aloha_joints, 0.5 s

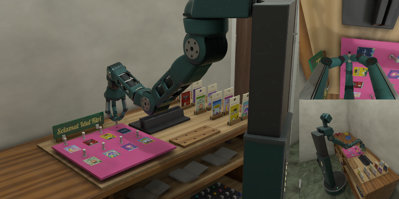R joints 28 41 72 -14 -75 -159, 576 -291 86, 1 0 -100, -64 76 -1, 6, tips 0 -10 151, 10 6 151, -10 6 151. Torso joints 643. Base. Camera -239 1091 676, 40 -86 -30, -91 -41 -4
[0.485, 0.724, 1.252, -0.253, -1.314, -2.774, 0.04, 0.000, -0.010, 0.151, 0.010, 0.006, 0.151, -0.010, 0.006, 0.151, 0.643, 0.000, 0.000, 0.000]

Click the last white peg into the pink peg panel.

[0.485, 0.710, 1.216, -0.256, -1.264, -2.761, 0.09, 0.000, 0.009, 0.139, -0.015, -0.009, 0.132, 0.015, -0.009, 0.132, 0.643, 0.000, 0.000, 0.000]
